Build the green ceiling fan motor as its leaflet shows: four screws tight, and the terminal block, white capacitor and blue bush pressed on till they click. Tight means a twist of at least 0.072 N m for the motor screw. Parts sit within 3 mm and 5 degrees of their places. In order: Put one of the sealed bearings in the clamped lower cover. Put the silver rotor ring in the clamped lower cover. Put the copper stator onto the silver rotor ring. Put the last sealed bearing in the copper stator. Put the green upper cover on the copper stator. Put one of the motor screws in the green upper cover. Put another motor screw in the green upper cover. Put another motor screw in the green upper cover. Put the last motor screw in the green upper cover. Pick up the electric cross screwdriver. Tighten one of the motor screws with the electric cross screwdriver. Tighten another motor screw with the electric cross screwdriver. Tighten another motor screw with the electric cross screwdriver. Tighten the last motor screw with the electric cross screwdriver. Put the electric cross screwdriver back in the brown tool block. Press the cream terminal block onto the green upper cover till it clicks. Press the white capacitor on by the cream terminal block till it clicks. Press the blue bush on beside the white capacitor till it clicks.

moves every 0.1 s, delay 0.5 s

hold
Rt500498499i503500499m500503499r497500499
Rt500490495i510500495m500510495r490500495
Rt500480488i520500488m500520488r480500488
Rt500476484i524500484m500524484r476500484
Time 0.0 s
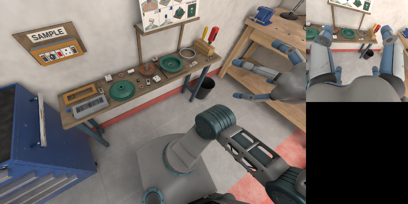C557 R588570327482544588591542498160t500407658i593500658m500593658r407500658e593595244 E484557

Rt500481487i520500486m500520486r480500486
Rt500490492
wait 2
Rt500501501i499500500m500499500r501500500
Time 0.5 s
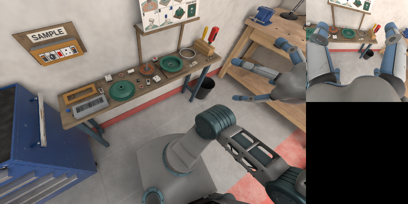C557 R588570327482544588591542498160t500393650i606500651m500606651r394500651e593595244 E484557

R502502500t500513509i487500508m500487508r513500508
R504503499
R504503499t500511507i488500508m500488508r512500508e502500503
Rt500509506i490500507m500490507r510500507e499498502
Rt500514508i487500508m500487508r513500508
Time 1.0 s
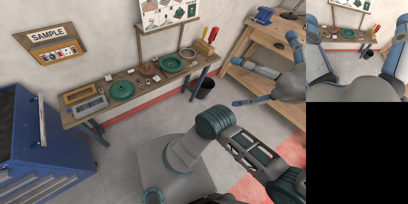C557 R588570327482544588591542498160t500380640i621500640m500621640r379500640e593595244 E484557

Rt500513508i487500508m500487508r513500508
Rt500513505i488500506m500488506r512500506
Rt500511502i489500503m500489503r511500503
Rt500512501i490500502m500490502r510500502
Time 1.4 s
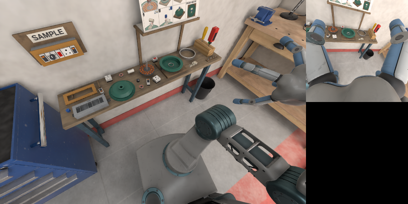C557 R589572327481543588591542498160t500392649i608500648m500608648r392500648e594596244 E484557

Rt500512500i487500501m500487501r513500501
Rt500510500i488500500m500488500r512500500
Rt500504500i490500500m500490500r510500500
Rt500502500i496500500m500496500r504500500
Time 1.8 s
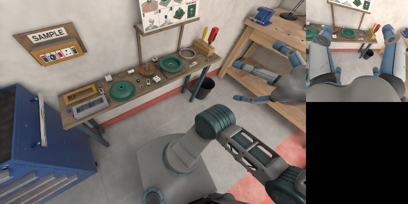C557 R589572327482544588591542498160t500408657i594500656m500594656r406500656e594596244 E484557

Rt500503500i497500501m500497501r503500501
Rt500512501i485500502m500485502r515500502
R500500501500500499500t500504501i492500501m500492501r508500501
R503498504500501496500t500511500i481500500m500481500r519500500
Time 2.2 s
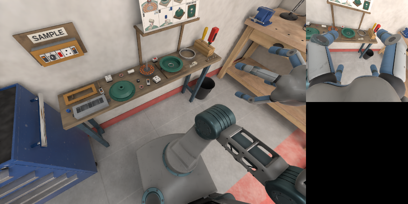C557 R589572327482544588591542498138t500423658i580500658m500580658r420500658e594596244 E484557

R508495510500503491500t500493499i508500498m500508498r492500498
R513490516500506484500
R519485523501508476500
R523478529501509469500i506500499m500506499
R526470534500509463500e479469512
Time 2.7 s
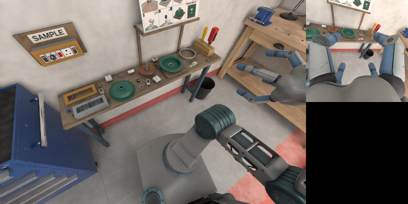C557 R589572327482544588591541498119t500431659i568500659m500568659r432500659e594596244 E484557

R525462540500510458500e472466516
R522455546499509453500e471465519
R518453548496507449500
R518475538484502450500e466464511
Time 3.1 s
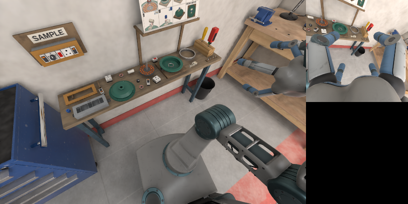C557 R595568333498546589597520491130t500425658i574500658m500574658r426500658e591590245 E484557

R524509524470498455500e464465502
R536538511459496461500e468469502
R545559502454493469500e474470508
R550573493453490478500e482472512
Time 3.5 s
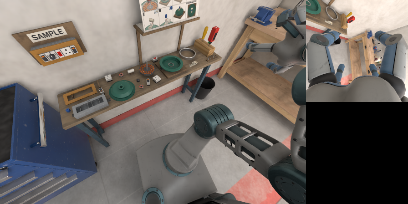C557 R606553349534538586591464480133t500424658i576500657m500576657r424500657e582574251 E484557

R553584478454488487500
R550590463457487496500
R542590453461486503500
R532585445467486507500
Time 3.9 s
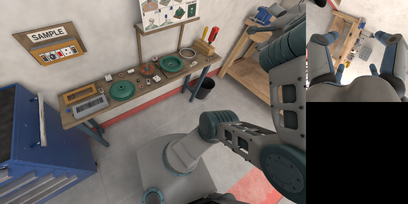C557 R617553361557538572549413507133t500424658i576500657m500576657r424500657e568559256 E484557

R522578443474486511500e517493506
R512567445481487513500e519495502
R505555451486490513500e518497500
R499543461491492511500
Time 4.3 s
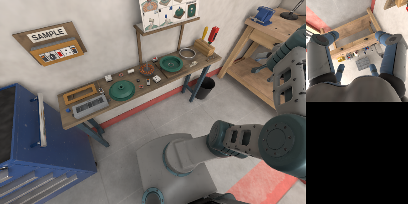C557 R638587353559566547524430568133t500424658i576500657m500576657r424500657e563549262 E484557

R497531471494494508500
R498518481497496505500
R498508492
hold
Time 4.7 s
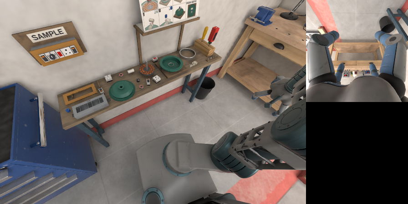C557 R647620330541587527514465593133t500424658i576500657m500576657r424500657e569545266 E484557

R500499500
hold
hold
hold
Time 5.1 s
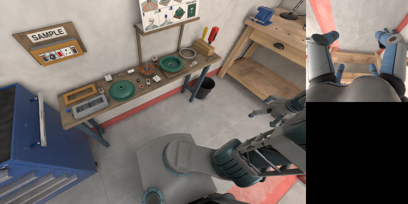C557 R646634317528594522508475597133t500424658i576500657m500576657r424500657e574545265 E484557

hold
hold
R500499500
hold
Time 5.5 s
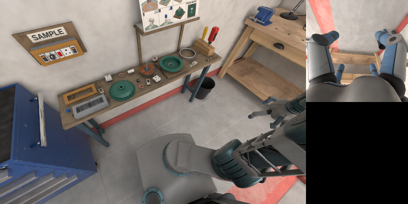C557 R646634317527594522508475597133t500424658i576500657m500576657r424500657e574545265 E484557

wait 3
B501500503
B502500508
B502500514
B503500519
B504500524
R500500501 B505500528
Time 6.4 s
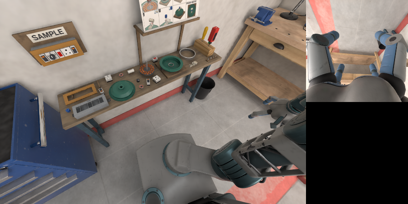C557 R646634317527594522508475597133t500424658i576500657m500576657r424500657e574545265 E484557

R500500501 B506500533
B507500537
B508500541
B509500546
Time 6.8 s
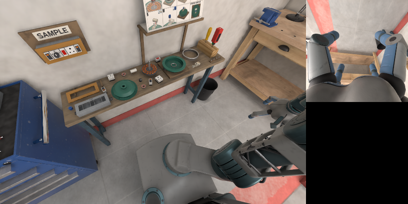C557 R646634317527594522508475597133t500424658i576500657m500576657r424500657e574545265 E484557

B510500550
R499500501 B510501554
B511501558
B512501561
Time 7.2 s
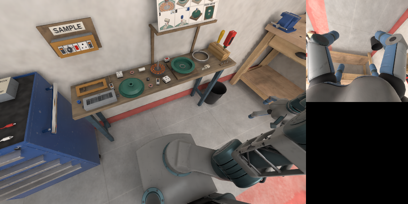C557 R646634317527594522508475597133t500424658i576500657m500576657r424500657e574545265 E484557

B513501564
B513501568
B513501571
B514501574
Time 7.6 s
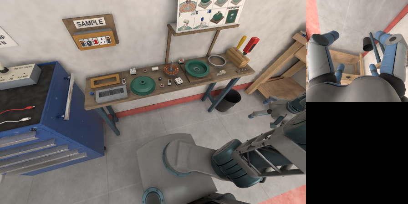C557 R646634317527594522508475597133t500424658i576500657m500576657r424500657e574545265 E484557

B515501576
B515501578
B515501580
B516501583
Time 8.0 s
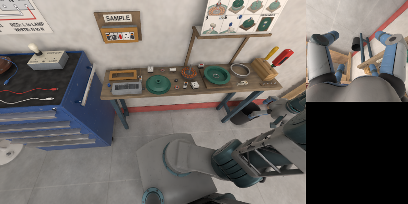C557 R646634317527594522508476597133t500424658i576500657m500576657r424500657e574545265 E484557

B516501584
B516502585
B516502586
B517502586
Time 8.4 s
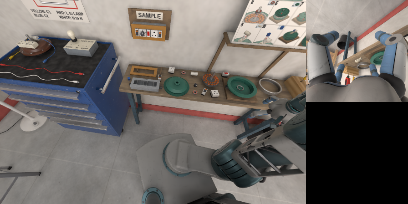C557 R646634317527594521508476597133t500424658i576500657m500576657r424500657e574545265 E484557

B517502586
B516502586
B516502585
B516502585
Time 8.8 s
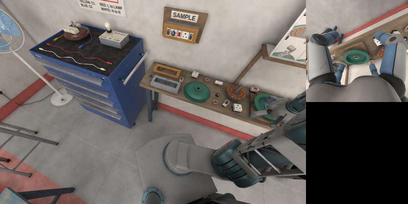C557 R646634317527594522508476597133t500424658i576500657m500576657r424500657e574545265 E484557

B516502584
B516502583
B516502581
B515502580
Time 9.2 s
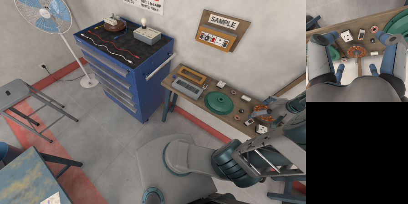C557 R646634317527594521508476597133t500424658i576500657m500576657r424500657e574545265 E484557

B515502578
B514502575
B514502572
B513502570
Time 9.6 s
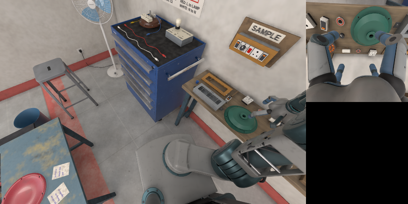C557 R646634317527594521508476597133t500424658i576500657m500576657r424500657e574545265 E484557

B513502568
B512502565
B511502561
B510502557
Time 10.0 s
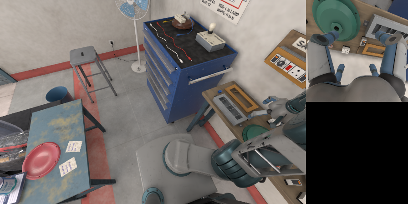C557 R646634317527594521508476597133t500424658i576500657m500576657r424500657e574545265 E484557

B510501554
B509501550
B509501546
B508501543
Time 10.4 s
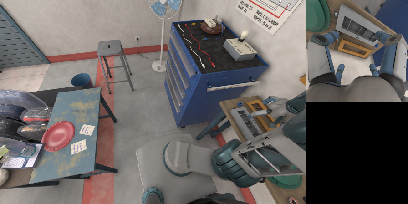C557 R646634317527594521508476597133t500424658i576500657m500576657r424500657e574545265 E484557

R500500500 B507501538
B505501533
B505501529
B504501525
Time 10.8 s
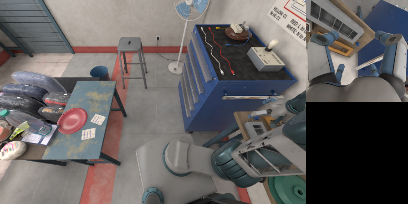C557 R646634317527594521508476597133t500424658i576500657m500576657r424500657e574545265 E484557

R500500500 B503501520
B502501514
B501501510
R500500500
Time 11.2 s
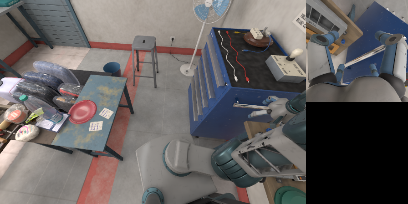C557 R646634317527594521508476597133t500424658i576500657m500576657r424500657e574545265 E484557

B497501499
B489501489
B480502479
R501499497500500501500 B471502473
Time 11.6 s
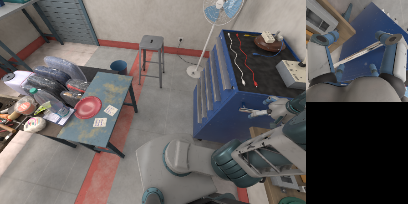C557 R646634317527594521508476597133t500424658i576500657m500576657r424500657e574545265 E484557

B463502470
B455502462
R500500498 B448502452
R500500498 B443502445
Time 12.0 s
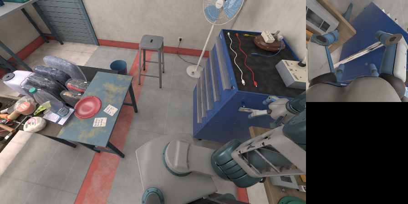C557 R646634317527594521508476597133t500424658i576500657m500576657r424500657e574545264 E484557

B439503438
B435503432
B432503429
B432503427
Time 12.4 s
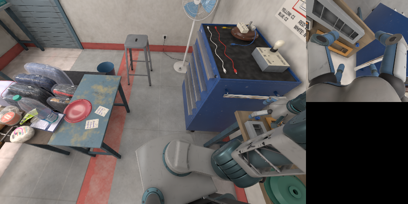C557 R646634317527594521508476597133t500424658i576500657m500576657r424500657e574545265 E484557

B432503425
R500500500 B434503426
B437503428
B440503432
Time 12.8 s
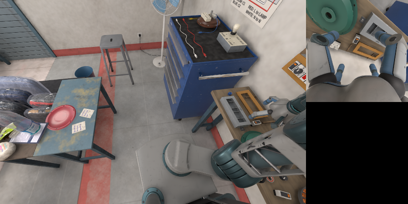C557 R646634316526594521508476597133t500424658i576500657m500576657r424500657e574545265 E484557

B445503438
B451502444
B459502452
B466501461
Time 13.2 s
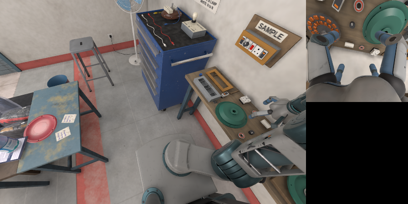C557 R647634317526594521508476597133t500424658i576500657m500576657r424500657e574545266 E484557

R499500502 B474501471
B483500482
B493500491
R499500502
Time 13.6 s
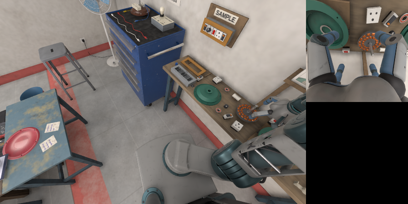C557 R647634317526594521508476597133t500424658i576500657m500576657r424500657e574545266 E484557

hold
hold
B500500500
E488498
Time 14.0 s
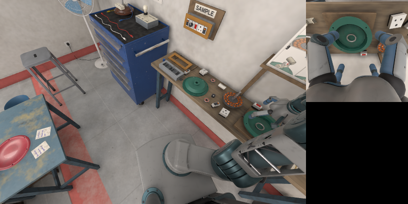C557 R647634317526594522508476597133t500424658i576500657m500576657r424500657e574545266 E484557

E463494
E430490
E398485
E373481
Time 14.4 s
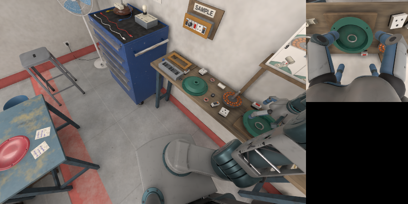C557 R646634317526594521508476597133t500424658i576500657m500576657r424500657e574545266 E484557

E360479
E360479
E373481
E398485
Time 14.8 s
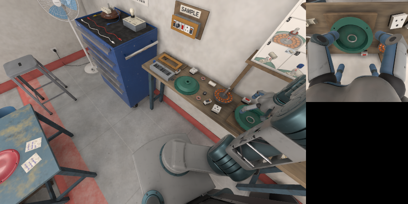C556 R635635335524594524496476597133t500424658i576500657m500576657r424500657e569546274 E476556

E432490
hold
hold
hold
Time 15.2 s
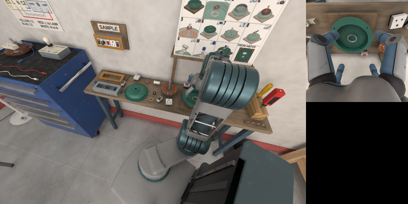C551 R558636390507594533444476579133t500424658i576500657m500576657r424500657e536547304 E444551

hold
hold
hold
R498500499t500501500i498500500m500498500r502500500
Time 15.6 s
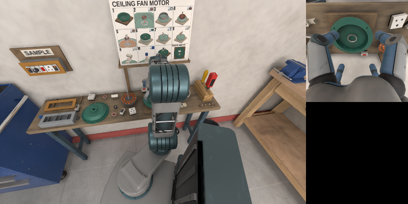C548 R499637399494594533420476554133t500424658i576500657m500576657r424500657e508548311 E423548

R490502497500499500500t500512500i488500500m500488500r512500500
R479504493500498499500i488500500m500488500r512500500
R467507489500497499500t500511500i488500500m500488500r512500500
R458509486500497499500t500511500i488500500m500488500r512500500
R454511484499496499500t500512500i488500500m500488500r512500500
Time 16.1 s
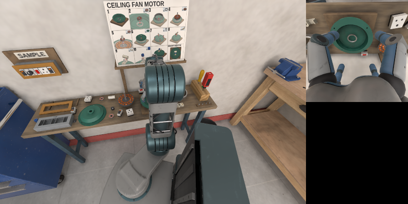C548 R496637399494594533419476553133t500424658i576500657m500576657r424500657e507548311 E422548

R452512484499496499500t500512500i488500500m500488500r512500500
R452512484499496499500t500512500i488500500m500488500r512500500
R452512484500496499500t500512500i488500500m500488500r512500500
R452513483500495500500t500512500i488500500m500488500r512500500
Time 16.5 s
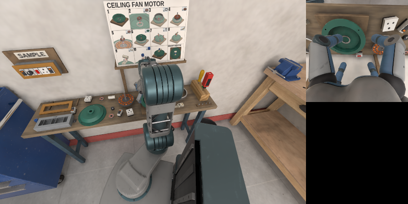C548 R486639396494594533417477550108t500436658i564500657m500564657r436500657e505548310 E422548

R452514483499495500500t500513500i488500500m500488500r512500500
R453515484499495501500t500506500i489500500m500489500r512500500
R453516485500495501500t500506500i495500500m500495500r505500500e479500517
R455516484500495501500t500501500e478501517
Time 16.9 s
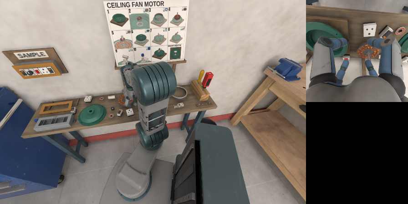C548 R466644389493594532414478546079t500452658i550500658m500550658r450500658e500548311 E422548

R459514485500496501500t500508498i491500497m500491497r508500497e476502514
R465511488499496501500t500501500i499500500m500499500r501500500
R474509491499497501500t500506498i491500497m500491497r509500497
R484506495t500498500i502500501m500502501r499500501
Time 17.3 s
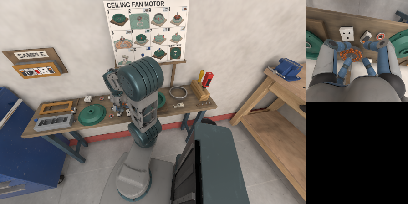C548 R446650382491595531411478540053t500464658i536500658m500536658r464500658e492548316 E422548

R490504497500499501500t500498500
R495502498
Rt500498501r498500501
hold
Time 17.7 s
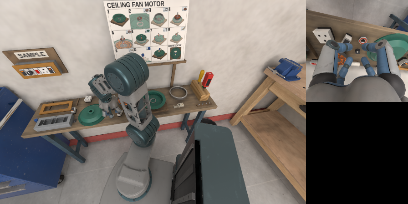C548 R430656377489595530409478535044t500469657i532500656m500532656r468500656e482549322 E422548

hold
hold
hold
hold
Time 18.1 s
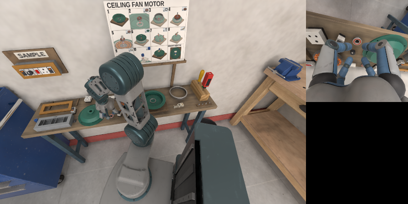C548 R426657375488595530409477534046t500468657i533500657m500533657r468500657e478549324 E422548

R500503501497501499500
R499507501493503498500
R499512502489505496500
R499515502487506495500
R499516502486506495500
R499516502487505496500
R500516502490504497500
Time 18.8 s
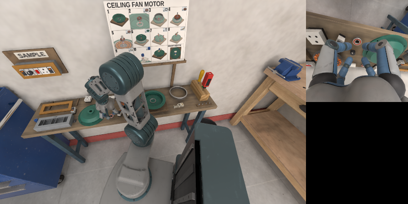C548 R426658375488595529409478535047t500467658i533500657m500533657r467500657e478549324 E422548

R500516501493503498500
R500514500496502499500
R500510500
R500505500
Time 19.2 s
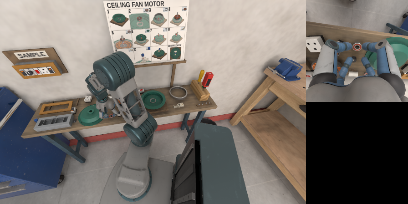C548 R426664376496599512411491545047t500467658i533500657m500533657r467500657e470552332 E422548

hold
hold
hold
Rt500506500i495500500m500495500r506500500
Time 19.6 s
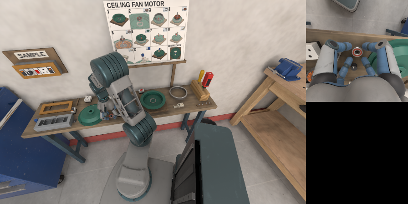C548 R426670376500600501413499549047t500467658i533500657m500533657r467500657e464555339 E422548

Rt500512500i489500500m500489500r512500500
R500501500t500512500i489500500m500489500r512500500
Ri489500500m500489500r507500500
Rt500503497i494500496m500494496r507500496
Rt500511493i483500490m500482490r518500489
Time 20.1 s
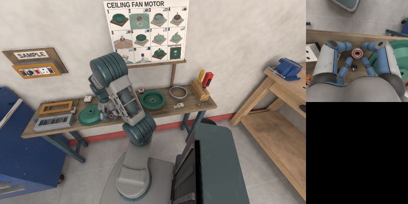C548 R426671376500600501413499549047t500467658i533500657m500533657r467500657e463556339 E422548

Rt500518489i473500483m500473483r528500482
Rt500517491
Rr526500485
hold
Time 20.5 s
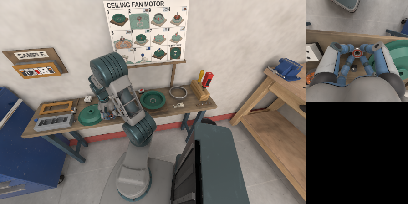C548 R426671376500600501413499549031t500476659i525500659m500526659r475500659e463556339 E422548

hold
R500488500
R502475501501500500500
R512465505503500500500t500511495i481500490m500482490r519500490
R524463510506501501500t500506498m500488494
R537472514509501501500t500492507i510500508m500510508r490500508
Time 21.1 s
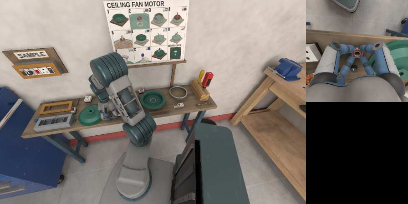C548 R426672376499600501413499549028t500477656i524500656m500524656r477500656e463556339 E422548

R529487511507501501500t500493506i509500507m500509507r491500507
Rt500495505m500506506r492500506
Rt500503498i496500498m500495498r504500498
Rt500500501i502500501m500501501r498500501
